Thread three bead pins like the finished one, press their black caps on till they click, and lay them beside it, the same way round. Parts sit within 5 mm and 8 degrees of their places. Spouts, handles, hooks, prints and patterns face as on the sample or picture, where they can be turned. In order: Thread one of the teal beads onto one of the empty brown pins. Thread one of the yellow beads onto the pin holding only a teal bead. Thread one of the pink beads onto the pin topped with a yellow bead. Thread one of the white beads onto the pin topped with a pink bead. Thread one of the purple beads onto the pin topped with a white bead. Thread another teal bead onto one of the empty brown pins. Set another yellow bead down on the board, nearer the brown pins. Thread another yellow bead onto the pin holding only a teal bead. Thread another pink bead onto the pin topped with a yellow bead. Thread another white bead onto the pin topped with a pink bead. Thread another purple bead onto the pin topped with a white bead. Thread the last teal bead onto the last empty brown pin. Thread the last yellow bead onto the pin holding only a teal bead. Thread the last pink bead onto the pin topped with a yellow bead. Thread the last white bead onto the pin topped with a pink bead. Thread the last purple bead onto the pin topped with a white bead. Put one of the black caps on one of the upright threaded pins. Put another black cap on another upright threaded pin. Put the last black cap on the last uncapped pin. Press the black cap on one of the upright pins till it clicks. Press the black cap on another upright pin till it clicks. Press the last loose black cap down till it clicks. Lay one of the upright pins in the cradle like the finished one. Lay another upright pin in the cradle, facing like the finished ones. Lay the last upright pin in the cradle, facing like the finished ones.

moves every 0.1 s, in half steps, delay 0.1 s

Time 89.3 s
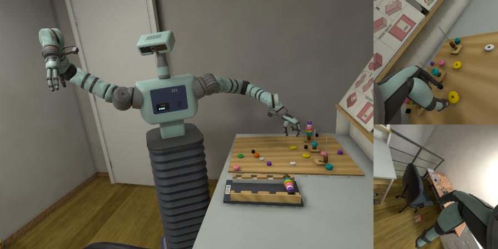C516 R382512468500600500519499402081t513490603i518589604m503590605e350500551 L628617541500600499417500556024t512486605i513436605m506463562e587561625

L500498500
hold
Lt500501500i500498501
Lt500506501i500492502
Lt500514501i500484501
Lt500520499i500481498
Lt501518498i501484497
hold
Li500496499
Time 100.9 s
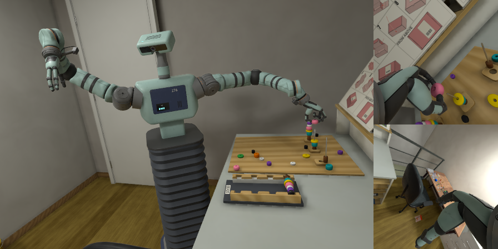C516 R382512468500600500519499402081t513490603i518589604m503590605e350500551 L650600527500600500405500532014t514480591i514443592m505462553e600544603

hold
hold
hold
hold
L498496503
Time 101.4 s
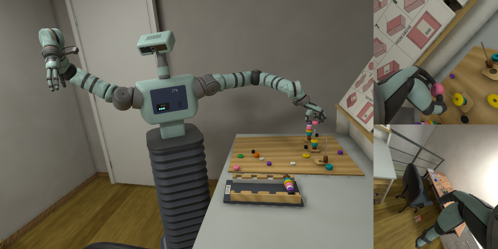C516 R382512468500600500519500402081t513490603i518589604m503590605e350500551 L650601527500600500405500532014t514480591i514443592m505462553e600544603

hold
hold
hold
L500510500
L500524500
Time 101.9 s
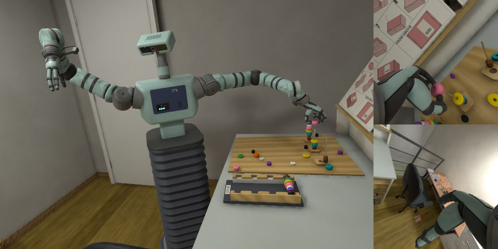C516 R382512468500600500519500402081t513490603i518589604m503590605e350500551 L650601527500600500405500532014t514480591i514443592m505462553e600544603

L500526500
L498524499
L498526499
L500528500
L500540500
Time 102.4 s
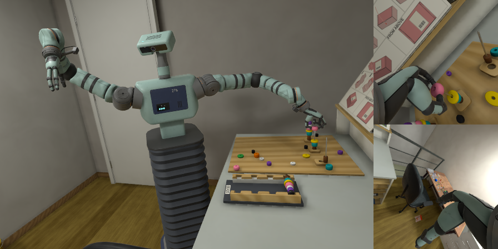C516 R382512468500600500519499402081t513490603i518589604m503590605e350500551 L650609527500600500405500532014t514480591i514443592m505462553e601548602

L497550501t500497499i501506498
L497546501t500499499i500502499
L500534500t500501500i500499500
L500518500t500502500i500499500
Lt500502500i500498500
